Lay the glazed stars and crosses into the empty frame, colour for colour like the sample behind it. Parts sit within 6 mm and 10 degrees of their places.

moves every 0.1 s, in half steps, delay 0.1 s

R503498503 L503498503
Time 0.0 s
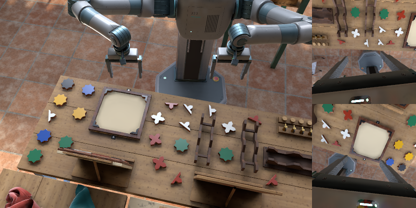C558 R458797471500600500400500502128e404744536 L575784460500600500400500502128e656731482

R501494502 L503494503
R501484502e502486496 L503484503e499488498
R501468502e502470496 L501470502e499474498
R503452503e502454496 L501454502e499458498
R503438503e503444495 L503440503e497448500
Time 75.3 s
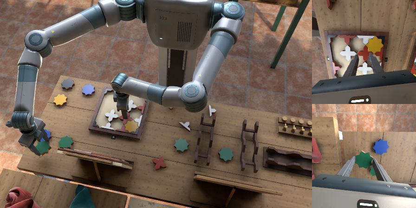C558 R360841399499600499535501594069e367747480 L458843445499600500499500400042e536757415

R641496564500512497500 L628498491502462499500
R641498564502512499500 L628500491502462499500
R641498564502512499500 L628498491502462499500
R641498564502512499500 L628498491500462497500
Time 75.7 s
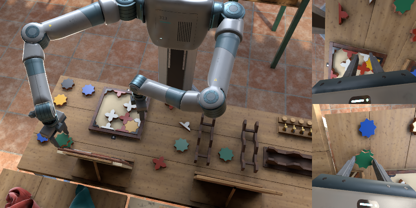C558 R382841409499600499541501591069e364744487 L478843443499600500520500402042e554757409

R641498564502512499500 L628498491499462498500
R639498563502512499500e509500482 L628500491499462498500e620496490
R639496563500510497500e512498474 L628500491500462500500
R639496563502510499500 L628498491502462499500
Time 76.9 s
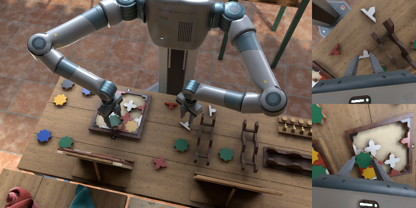C558 R442843435499600500556501583069e372748473 L534846438500600500573500431042e612759412

R504508505500500497500
hold
hold
hold
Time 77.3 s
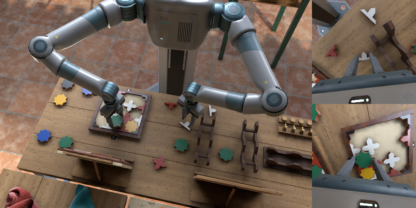C558 R443846436500600500557500582069e372750473 L536849438501600500574500433042e613761412

hold
hold
R500500500
R499500498 L501498502
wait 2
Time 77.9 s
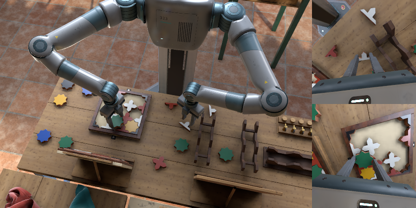C558 R443846436500600500557500582069e372750473 L536849438501600500574500433042e613761412

hold
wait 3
R501500502 L501510502
R501502502 L501522502498500501500
R501506502 L501526502
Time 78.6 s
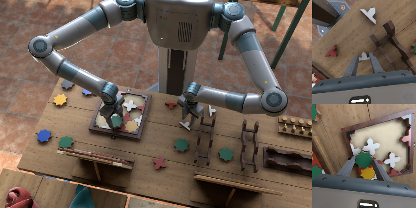C558 R443846436500600500557500582069e372750473 L536849438501600500574500433042e613761412

R501510502 L501522502
R501518502 L501524502
R501524502 L501530502
R501522502 L501528502
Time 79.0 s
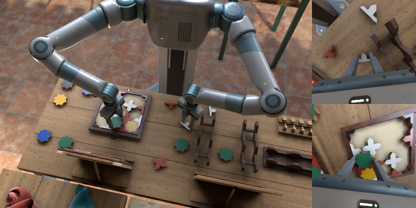C558 R443848435500600500557500582069e372751473 L536854438500600500574500433042e614764413

R503514503498500501510 L501518502500500500469
R501504502498500501508 L501508502
hold
hold
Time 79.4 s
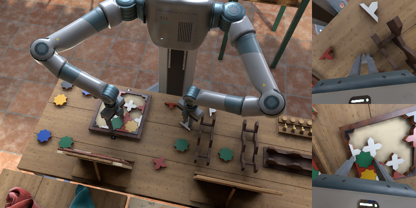C558 R443851435500600500557500582077e373753472 L536857438500600500574500433021e613766414

R501494502 L501496502
R500478503 L501476502
R494458505 L498452504501506502500e501462492
R482448513 L486434509500524500500
R468450521500500500508 L474430516500546500500
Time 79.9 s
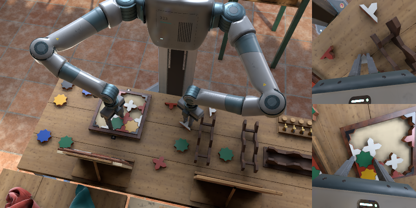C558 R443848436500600500557500582077e372752473 L536854438500600500574500432021e614765413

R456462529 L455444527500564500500
R449470530e467474554 L439460533500572500500
R445476531 L429478539500574500500
R443480532 L424488540500574500500e390482478
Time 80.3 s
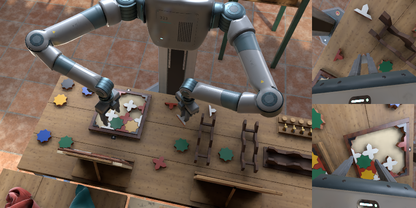C558 R437842439500600500557500582085e367748480 L530845441500600500551500414021e606757409

R442482533 L425496542500574500500e391486482
R443482535 L424498543501574502500e390486488
R443482535 L424498543501576502500
R445482534 L424498543501576502500
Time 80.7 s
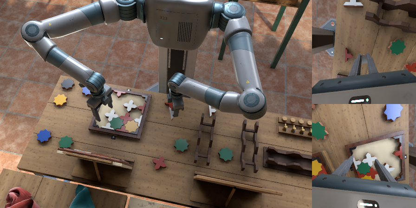C558 R427839444500600500557500582085e362745491 L517843447500600500512500401021e588754406

R445484534 L424498540501574502500
R445484534 L424498540500574500500
R445484534 L424498540498574501500
R445484534 L424498543498576501500
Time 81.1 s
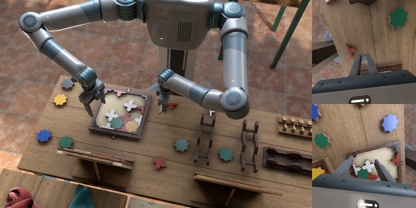C558 R418836449500600500557500582085e358744504 L505843454500600501470501405021e571753406

R445484534 L424498543500576503500e399482517
R445482534 L425498542501574502500e400480521
R445482534 L425498542501574502500e403480524
R445482534 L425498542500574500500e405488527
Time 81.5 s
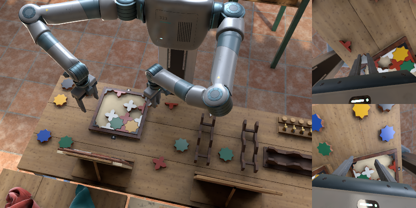C558 R409834454500600500556500583085e355743516 L492843460500600500433500425021e554750408

R445484534e494496568 L425498542500576500500
R443484532 L423498542498576501500
R443484532 L423498542501574502500
R445484534 L425500542501574502500
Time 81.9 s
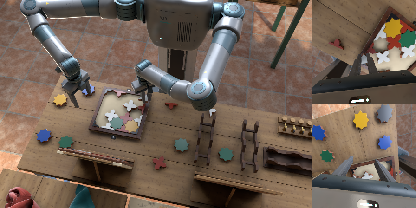C558 R399832460500600500556500583085e354743528 L480843467501600500409501459021e539748413

R445482534 L429502539501572502500
R445482534 L433504538500568503500
R445484534 L445510531498558501500
R446484532 L458514525498548501500e459526526
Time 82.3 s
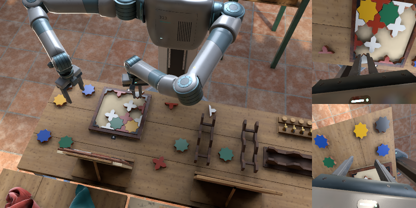C558 R390829465500600500557500582085e354743540 L468844473500600501400500498021e526748419

R457486526 L476518515500532500500e482542515
R470490520 L488518507e498550507
R485494510 L497512503
R494496505
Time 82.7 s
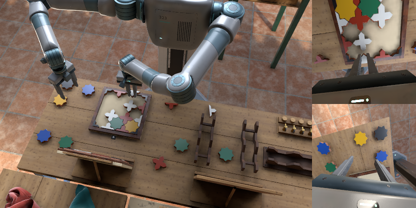C558 R382827469500600500557500582085e355744548 L462847476501600500402500520021e522752422

hold
hold
hold
hold
hold
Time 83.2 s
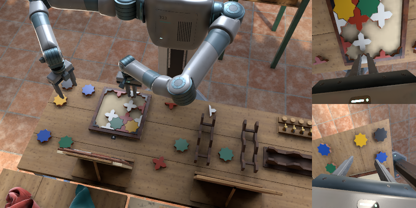C558 R381827470500600500557500582085e355744549 L462848476500600500402500520021e522755422

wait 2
L503512500
L503524500
L503534500e500532506
L504534502498500501500e507546505
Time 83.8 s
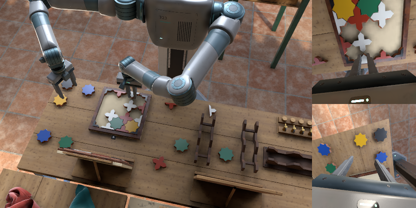C558 R381827470500600500557500582085e355744549 L462850476500600500402500520021e522756422

L503526503e508544504
L503514500498498501513e510538502
Le505526503
L501502502
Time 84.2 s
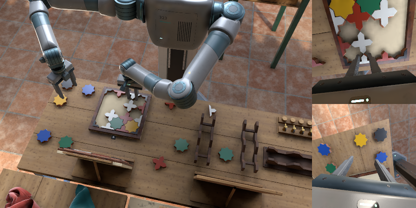C558 R381827470500600500557500582085e355744549 L462854476500600500402500520034e523762423

L501500502500500500500
L501494502
L501472502
L507448499
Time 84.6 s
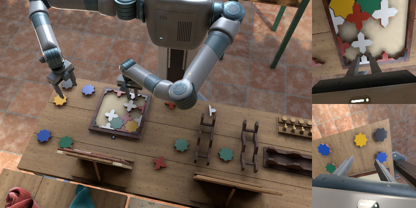C558 R381827470500600500557500582085e355744549 L462854476500600500402500520034e524764423

L525430487
L546424471
L571434453
L586446443500500500540
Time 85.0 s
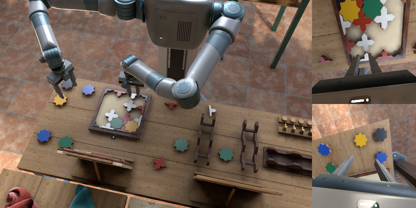C558 R381827470500600500557500582085e355744549 L466844473500600500402500520034e527758420

L596460437500500500540
L601466436500502500530
L601468436
L601468436
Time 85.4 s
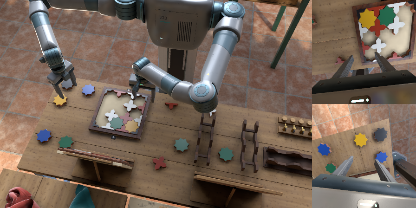C558 R381827470500600500557500582085e355744549 L481837463499600500402499520085e543751412

L599470435
L601470436
L599470435
L597470439
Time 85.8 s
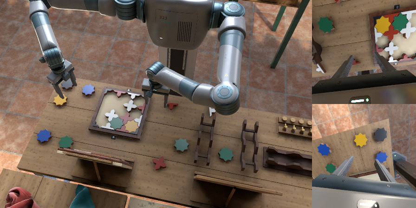C558 R381827470500600500557500582085e355744549 L496832452499600500402499521085e563746406

L589472444
L573476454
L554482468
L534488479e537482503
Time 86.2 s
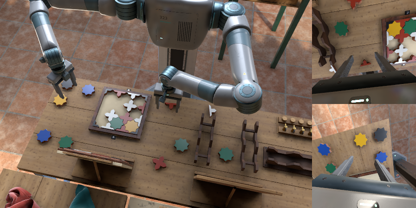C558 R381827470500600500557500582085e355744549 L510828443499600500402499521085e582741405

L519494489
hold
hold
hold
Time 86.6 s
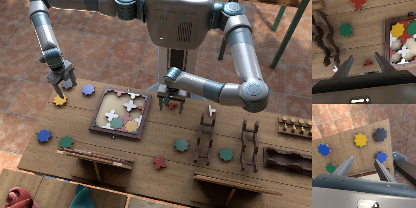C558 R381827470500600500557500582085e355744549 L513827441500600500402500521085e587739405

hold
B496493499
B490482497
B482469495
B476458493
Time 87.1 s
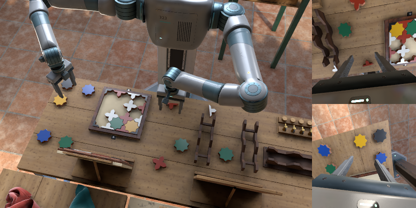C558 R379827471499600500557500582085e352744552 L511828442499600500402499521085e584739407

B471450492
B469446491
B469446491
B471449492
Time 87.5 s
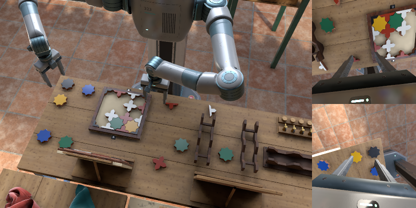C558 R359827490500600500559500581085e336744570 L490827458500600500403500523085e564739420

B474456493
B480466494
L507498499500500500500 B487478496
B495490498
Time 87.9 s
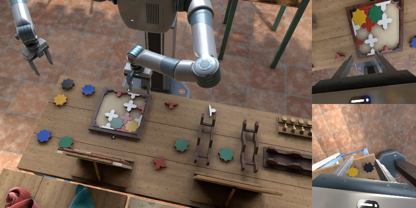C558 R341827508500600500560500580085e320744588 L472827473500600500403500525085e545739433

hold
hold
L501500502
hold
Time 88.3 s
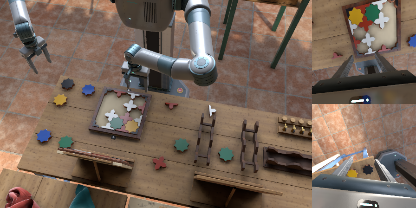C558 R340827509500600500561500580085e317744589 L470827473500600500403500525085e543739435

hold
hold
hold
hold
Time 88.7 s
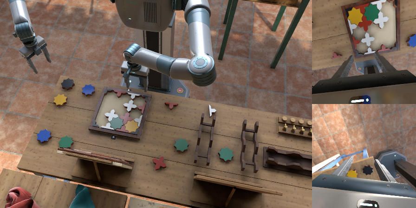C558 R339827510500600500561500579085e318744590 L469827474500600500403500526085e542739435

hold
hold
hold
R505502478500488500500 L521506498500498500460
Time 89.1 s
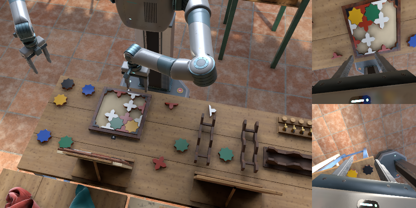C558 R340827509500600500561500580085e317744590 L470827474500600500403500525085e542739435

R509506448500472500500 L542512491500496500460
R515512412500452500500 L561520485500494500466
R518516385500440500500 L567522483500494500500
R520520368500430500500 L568522484500494500500
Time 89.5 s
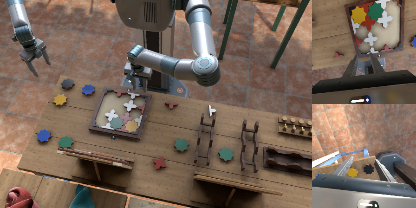C558 R340828503500600500551500586085e316743582 L475829473500600500403500524042e547740435

R519522361500426500500 L568520487500494500500
R519522358498424501500e509496343 L566520486500494500500
R519522355498422501500e519496345 L566520486500494500500
R521522354497422500500e529498345 L566520486500494500500
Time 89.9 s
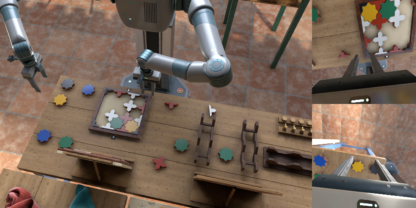C558 R343832481500600501513499599085e316743558 L485833470500600500402500521042e559742437

R519522355497422500500e537502348 L566522486500494500500
R519522355497422500500 L566520486500494500500
R519522355498422501500 L566522486500494500500
R519522355498422501500 L568522487500494500500e570506527
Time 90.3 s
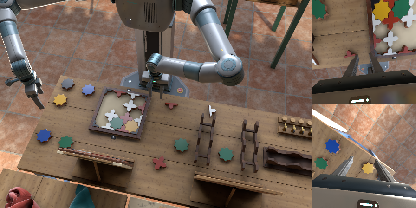C558 R345836458501600501470499595085e320742535 L495836467500600500402500517042e572744440

R521522357498424501500 L566522486500494500500e569504529
R519524364497428500500 L564524486500494500500
R518528375497432500500 L562528487499494498500
R514534399497442500500 L556536489499494498500
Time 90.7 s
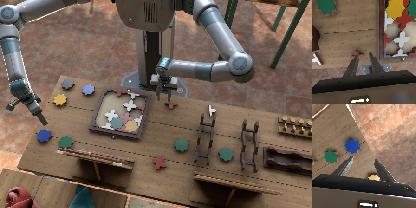C558 R348840434501600501433500574085e330746513 L506840465500600500401500514042e583745444

R510538428497452503500 L548542491500494500500
R505536459497468503500 L532540494
R500528482 L519530497
R500516494 L506516500
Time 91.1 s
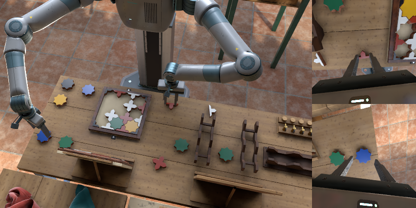C558 R350846420500600501415500552085e340751500 L514846463500600500401500511042e592749449

hold
hold
R501498502500500500500 L501500502
hold
